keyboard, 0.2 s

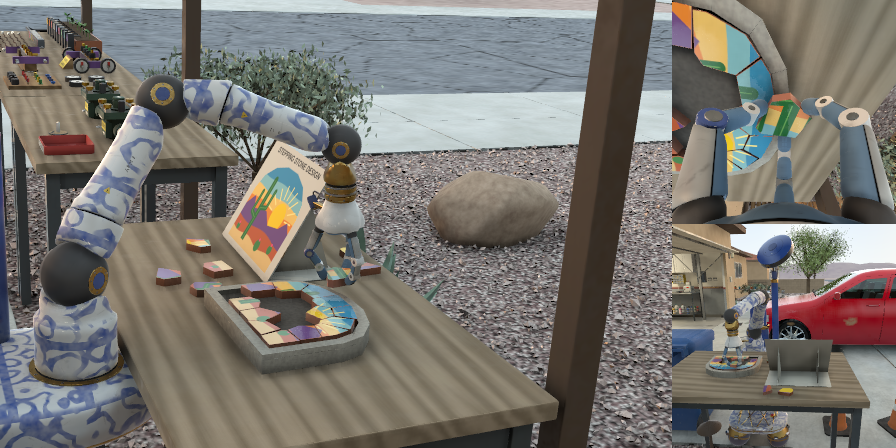R 42 625 1694, 4 100 6, 99 -5 10, 45, tips 0 -29 146, 27 15 146, -27 16 146. Base. Camera 709, 2 30 95, 100 -6 0

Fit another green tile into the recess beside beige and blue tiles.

> a8 f1 s3 q8 x15
